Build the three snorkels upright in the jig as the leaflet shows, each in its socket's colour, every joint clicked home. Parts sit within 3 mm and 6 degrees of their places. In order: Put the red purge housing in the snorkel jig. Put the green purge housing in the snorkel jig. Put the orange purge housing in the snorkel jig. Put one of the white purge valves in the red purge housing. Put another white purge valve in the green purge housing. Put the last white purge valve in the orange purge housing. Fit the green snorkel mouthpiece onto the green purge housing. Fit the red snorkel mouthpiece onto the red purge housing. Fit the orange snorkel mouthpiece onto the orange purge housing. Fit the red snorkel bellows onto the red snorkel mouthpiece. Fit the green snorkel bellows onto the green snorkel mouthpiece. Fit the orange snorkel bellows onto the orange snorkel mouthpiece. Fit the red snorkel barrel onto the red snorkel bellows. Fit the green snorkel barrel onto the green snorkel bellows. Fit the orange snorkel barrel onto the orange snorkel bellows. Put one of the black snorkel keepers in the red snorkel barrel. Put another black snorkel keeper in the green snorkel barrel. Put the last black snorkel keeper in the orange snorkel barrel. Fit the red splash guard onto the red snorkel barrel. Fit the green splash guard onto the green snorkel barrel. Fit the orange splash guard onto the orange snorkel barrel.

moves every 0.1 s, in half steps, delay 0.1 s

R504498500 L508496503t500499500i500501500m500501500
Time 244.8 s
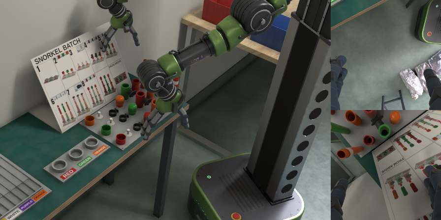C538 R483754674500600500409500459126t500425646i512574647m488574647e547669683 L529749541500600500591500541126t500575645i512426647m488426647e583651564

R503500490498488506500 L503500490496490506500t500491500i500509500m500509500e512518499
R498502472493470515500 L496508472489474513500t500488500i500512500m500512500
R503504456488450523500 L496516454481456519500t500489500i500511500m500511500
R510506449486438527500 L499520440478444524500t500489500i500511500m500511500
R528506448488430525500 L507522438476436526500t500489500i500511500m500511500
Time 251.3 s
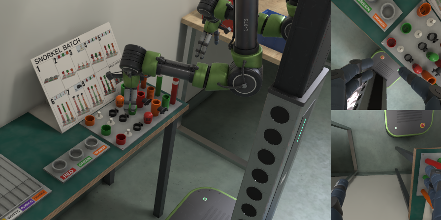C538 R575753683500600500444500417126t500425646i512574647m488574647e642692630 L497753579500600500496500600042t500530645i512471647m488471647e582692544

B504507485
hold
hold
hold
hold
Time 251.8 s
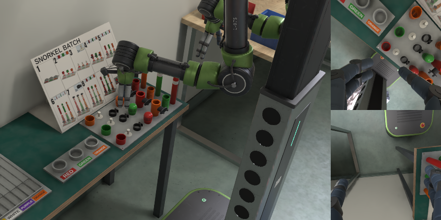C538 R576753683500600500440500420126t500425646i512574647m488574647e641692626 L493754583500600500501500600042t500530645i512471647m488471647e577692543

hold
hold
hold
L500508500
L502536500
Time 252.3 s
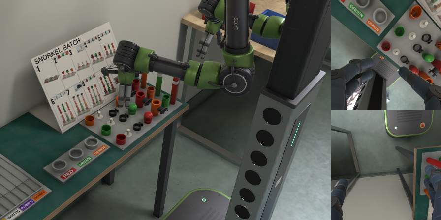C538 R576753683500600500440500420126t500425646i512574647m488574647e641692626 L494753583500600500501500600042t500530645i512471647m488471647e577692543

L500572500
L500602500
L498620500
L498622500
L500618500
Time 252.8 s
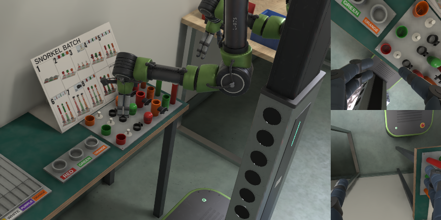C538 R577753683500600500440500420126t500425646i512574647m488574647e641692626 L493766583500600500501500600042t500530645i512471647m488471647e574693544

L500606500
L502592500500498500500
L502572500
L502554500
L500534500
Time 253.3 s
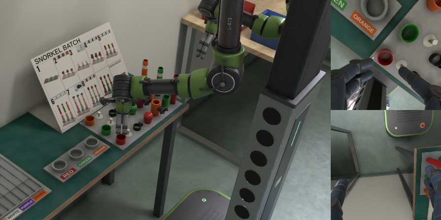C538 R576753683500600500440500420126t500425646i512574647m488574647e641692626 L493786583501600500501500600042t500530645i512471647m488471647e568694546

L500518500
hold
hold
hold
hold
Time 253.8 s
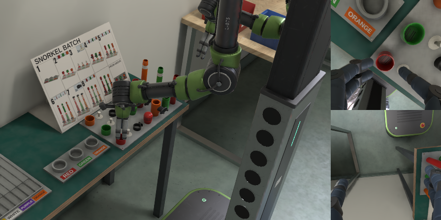C538 R576753683500600500440500420126t500425646i512574647m488574647e641692626 L493791583501600500500500600042t500530645i512471647m488471647e566694546

L500514498500500502500
L498528498
L498538498
L498536500
L498526500
hold
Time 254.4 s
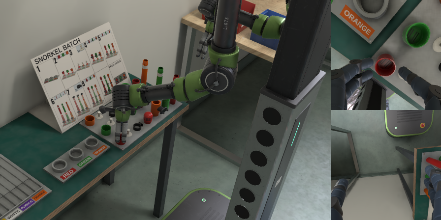C538 R576753683500600500440500420126t500425646i512574647m488574647e641692626 L492795583500600500500500600042t500530645i512471647m488471647e564695547

hold
hold
hold
Lt500496500i500504500m500504500
L502498500t500495500i500505500m500505500
L502496500i500505500m500505500
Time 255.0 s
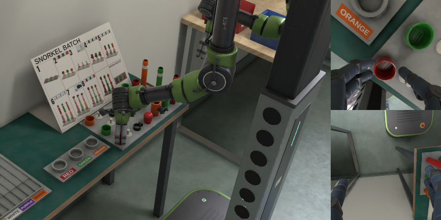C538 R576753683500600500440500420126t500425646i512574647m488574647e641692626 L492797583500600500500500600041t500530645i512471647m488471647e562695547

L500492498t500495500i500505500m500505500
L493480491502498500500t500498500i500502500m500502500
L481466483502494500500t500494499i500504499m500504499
L455460462500484500500t500491497i500507498m500507498
L430464442498474500500t500491497
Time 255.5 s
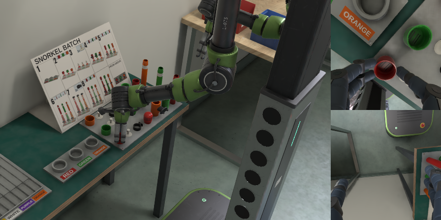C538 R576753683500600500440500420126t500425646i512574647m488574647e641692626 L491795582500600500499500600032t500525646i512476647m488476647e563695547

L408470425498466500500t500490497i500508498m500509498
L396476416498464500500
L388480411498462500500
L387484409498460500500
L387486407498460502500
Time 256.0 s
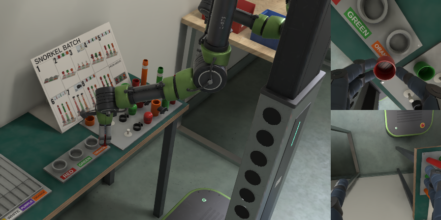C538 R576753683500600499440500420126t500425646i512574647m488574647e641692626 L475790570500600500480500598030t500524645i512476647m488476647e556695549

L389488407498460502500
L391490409498462502500
L394490414498462500500
L404492422498466500500
L419496434498470500500
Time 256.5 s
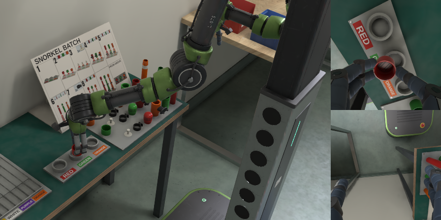C538 R576753683500600500440500420126t500425646i512574647m488574647e641692626 L454788553500600499455501589030t500524645i512476647m488476647e538693547

L444508452498480500500
L466518471498488500500
L485518485
L494512494
hold
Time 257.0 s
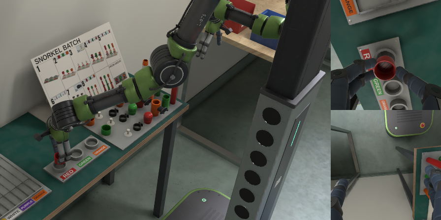C538 R576753683500600500440500420126t500425646i512574647m488574647e641692626 L442790544501600499444502583030t500524645i512476647m488476647e525690543

hold
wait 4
L504498502
hold
hold
hold
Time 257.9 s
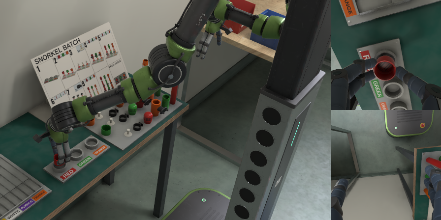C538 R576753683500600500440500420126t500425646i512574647m488574647e641692626 L442790543501600498443502582030t500524645i512476647m488476647e524689543

hold
L500502500
L500510500500500502500
L500518500
L502524500
L502526500
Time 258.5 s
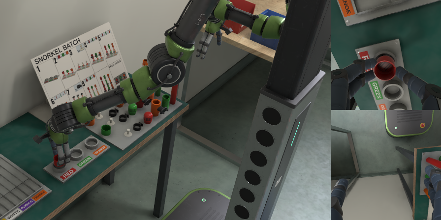C538 R576753683500600500440500420126t500425646i512574647m488574647e641692626 L442792544500600498443502582030t500524645i512476647m488476647e523689543

L502524500
L502518500
hold
hold
hold
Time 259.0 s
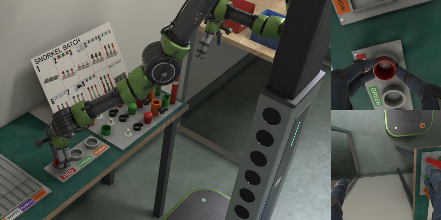C538 R576753683500600500440500420126t500425646i512574647m488574647e641692626 L442796543500600498443502582030t500523645i512476647m488476647e519687542

hold
L502498500t500494498i500507498m500507498
Lt500498500i500502500m500502500
L502496500t500501500i500499500m500499500
L502492500t500502500i500498500m500498500
L506474504t500503500i500497500m500497500
L511458513t500504500i500496500m500496500
L531456541
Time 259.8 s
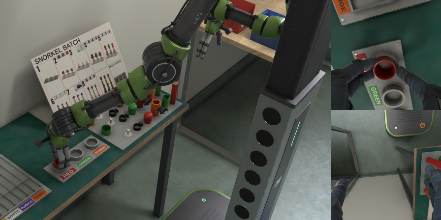C538 R576753683500600500440500420126t500425646i512574647m488574647e641692626 L442795544500600498443502582035t500526645i512474647m488474647e520688542

L551466570500502500500
L569478596500504500500t500502500
L578486610502506500500
L583490615
L583492617502506500500
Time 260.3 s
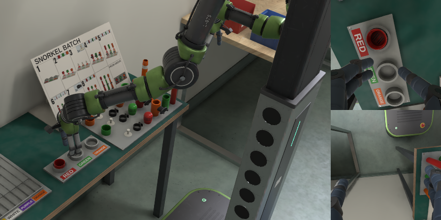C538 R576753683500600500440500420126t500425646i512574647m488574647e641692626 L449789554500600498444502583042t500530645i512471647m488471647e536693547

L585494617
L583494617502506500500
L583494615504506500500
L578494610
L571496598504504500500
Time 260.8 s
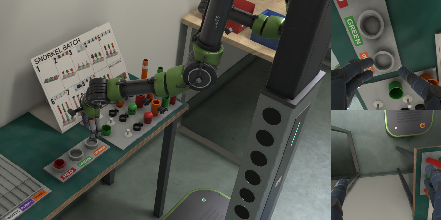C538 R576753683500600500440500420126t500425646i512574647m488574647e641692626 L466788578500600498448501585042t500530645i512471647m488471647e552695550

L562500585504504500500
L546510560
L529520536
L515520517
hold
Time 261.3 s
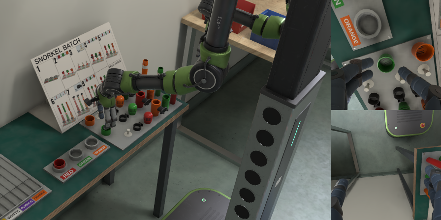C538 R576753683500600500440500420126t500425646i512574647m488574647e641692626 L477789594500600500450500586042t500530645i512471647m488471647e557695548

hold
hold
hold
L500514498
L500528498500502502500
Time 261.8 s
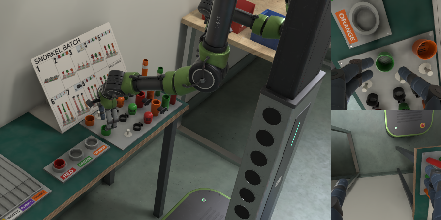C538 R576753683500600500440500420126t500425646i512574647m488574647e641692626 L477791595500600500450500586042t500530645i512471647m488471647e556695549

L500538498
L500536498
L502526498
hold
hold
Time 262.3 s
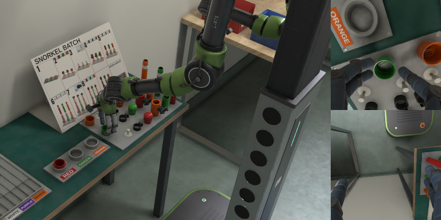C538 R576753683500600500440500420126t500425646i512574647m488574647e641692626 L477797594499600500450499587042t500530645i512471647m488471647e553695550

hold
hold
Lt500496501i500505500m500505500
L500498500i500506500m500506500
L500496500t500495500m500506500
L500492498t500498500i500501500m500502500
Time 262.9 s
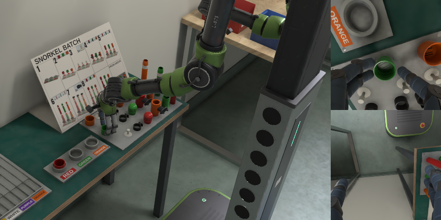C538 R576753683500600500440500420126t500425646i512574647m488574647e641692626 L477797594499600500450499587037t500528646i512474647m488474647e553695550

L497476490t500495499i500504499m500504499
L490462477498502500500t500491497i500506498m500506498
L472454452498504500500t500489496i500508497m500508497
L452454424498506498500t500490497i500508498m500508498
L435464401498506498500m500509498
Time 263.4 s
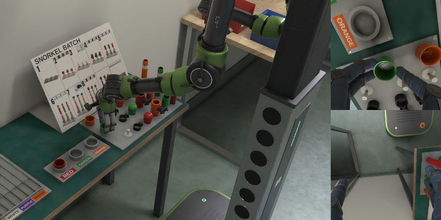C538 R576753683500600499440500420126t500425646i512574647m488574647e641692626 L475793592499600500451500587030t500524645i512477646m488476647e555695549

L426472388498508498500
L423480384498508500500
L427486384498508500500
L432490394498506500500
L443494409498506500500
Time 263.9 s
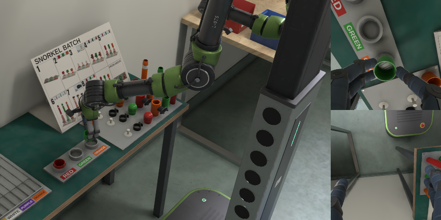C538 R576753683500600499440500420126t500425646i512574647m488574647e641692626 L462788572500600499455501590030t500524645i512477646m488477647e547695550

L461506435
L477518460
L490520479
hold
hold
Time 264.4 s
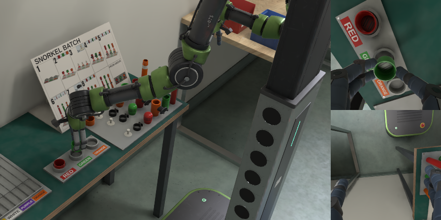C538 R576753683500600500440500420126t500425646i512574647m488574647e641692626 L454789560500600499458501591030t500524645i512477646m488477647e538693548

hold
hold
L502506498
L504514498498500500500
L502520498
L502524500
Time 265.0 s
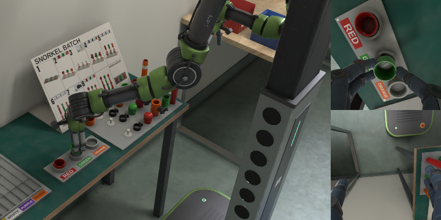C538 R576753683500600500440500420126t500425646i512574647m488574647e641692626 L454791559500600498458502591030t500524645i512477646m488477647e537693548

L502526500500500500500
L502524500
L502518498
L502510498
hold
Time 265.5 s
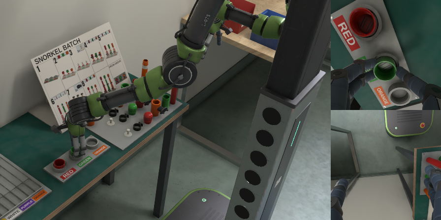C538 R576753683500600500440500420126t500425646i512574647m488574647e641692626 L454796559500600498458502591030t500524645i512477646m488477647e533692548

hold
hold
L502500500t500493498i500506498m500506498
L502498500t500498500i500502500m500502500
Lt500501500i500499500m500499500
L502492500t500502500i500498500m500498500
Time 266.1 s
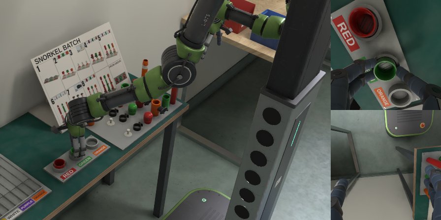C538 R576753683500600500440500420126t500425646i512574647m488574647e641692626 L454796559501600498458502591031t500525645i512477646m488477646e533692548

L502476502t500503500i500496500m500496500
L503458512t500504500i500496500m500496500
L509458543500502500500t500503500i500496500m500496500
L514466577502504500500
L516478608502506500500t500501500
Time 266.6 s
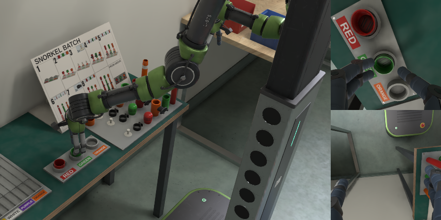C538 R576753683500600500440500420126t500425646i512574647m488574647e641692626 L454793560500600498458502591039t500529645i512473647m488473647e536693548

L519486624502508500500
L518488632502508500500
L520490634502508500500
L520492632504508500500
L520492626
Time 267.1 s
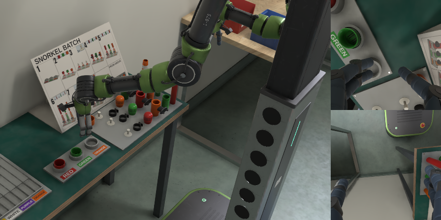C538 R576753683500600500440500420126t500425646i512574647m488574647e641692626 L457789583500600498462502593042t500530645i512471647m488471647e539693552

L517496612504506500500
L515498595
L511510567502504500500
L507518541
L505520518
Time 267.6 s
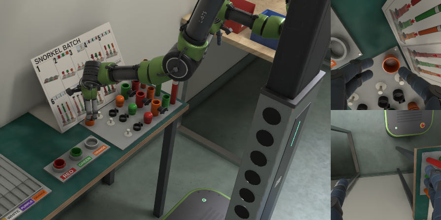C538 R576753683500600500440500420126t500425646i512574647m488574647e641692626 L460789604500600499466501594042t500530645i512471647m488471647e536692557

hold
hold
L502500500
hold
hold
L502512500500500502500
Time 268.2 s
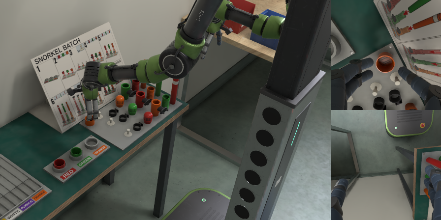C538 R576753683500600500440500420126t500425646i512574647m488574647e641692626 L460791606500600500466500594042t500530645i512471647m488471647e534692559

L500526498
L500534498502500502500
L500534498
L500524500
hold
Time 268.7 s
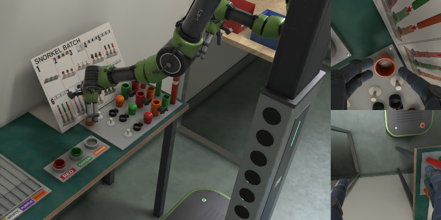C538 R576753683500600500440500420126t500425646i512574647m488574647e641692626 L460795606500600500466500594042t500530645i512471647m488471647e531691560

hold
hold
hold
Lt500496500i500504500m500504500
L502496498t500495500i500505500m500505500
Li500505500m500505500
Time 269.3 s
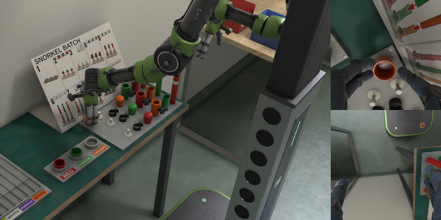C538 R576753683500600500440500420126t500425646i512574647m488574647e641692626 L460797607499600501466499594039t500528645i512472647m488472647e530691561

L502492496t500495500i500505500m500505500
L503478488500502500500t500497499i500502499m500502499
L506464474498506500500t500494498i500504498m500504498
L513458441498514500500t500491497i500507498m500507498
L519460407498522500500
